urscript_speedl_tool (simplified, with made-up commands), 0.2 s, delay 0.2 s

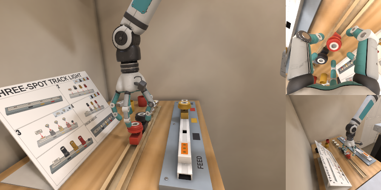R -45 200 511, 0 100 -1, -85 1 53, 87, tips 0 -51 146, 61 -20 146, 31 42 146, -30 42 146, -57 -19 146. Base. Camera 318, -2 25 97, 100 8 0

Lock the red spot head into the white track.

speedl(in_tool([0.000, 0.000, 0.000, 0.00, 0.00, 0.00]), a=5)
rq_move(113)
set_thumb([0.000, 0.000, 0.000])
set_index([-0.010, 0.003, 0.000])
set_middle([0.000, 0.000, 0.000])
set_ring([0.000, 0.000, 0.000])
set_little([0.009, 0.003, 0.000])
set_base([0.000, 0.000, 0.00])
